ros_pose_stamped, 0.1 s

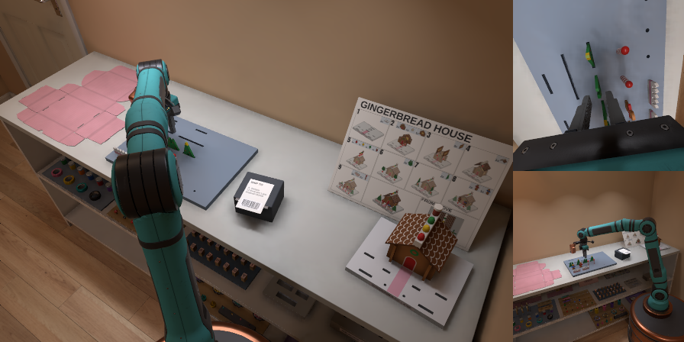R 690 310 91, 0 -1 -100, -95 31 0, 27. Camera -227 -277 959, 66 21 -72, 25 -97 -5
pose: {position: {x: 0.6903, y: 0.3097, z: 0.0906}, orientation: {x: 0.588, y: -0.809, z: 0.003, w: 0.002}}
gripper: {position: 0.0268}

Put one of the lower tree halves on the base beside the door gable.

pose: {position: {x: 0.6906, y: 0.3100, z: 0.0850}, orientation: {x: 0.588, y: -0.809, z: 0.002, w: 0.000}}
